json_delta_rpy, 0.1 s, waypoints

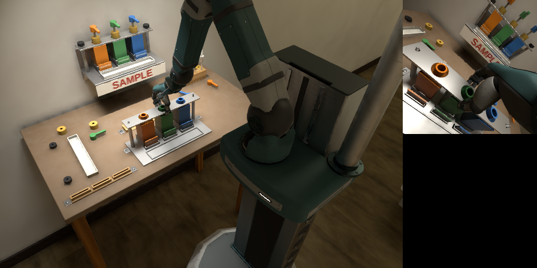R 95 -481 972, 2 0 -100, 1 -100 0, 46, tips 15 16 124, 21 77 125, 4 77 125. Base. Camera 571 370 1720, -46 -58 -67, -79 61 2

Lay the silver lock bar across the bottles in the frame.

{"arm": {"position": {"x": 0.0, "y": -0.1, "z": -3.7}, "rotation": {"roll": -0.1, "pitch": 0.0, "yaw": 0.0}, "grip": 0.32, "thumb": {"thumb_x": 5.0, "thumb_y": 37.0, "thumb_z": -11.0}, "index": {"index_x": -1.4, "index_y": -24.6, "index_z": -6.0}, "middle": {"middle_x": -0.3, "middle_y": -13.7, "middle_z": -3.5}}, "base": {"forward": 0.5, "left": 0.0, "turn_left": 0.0}}
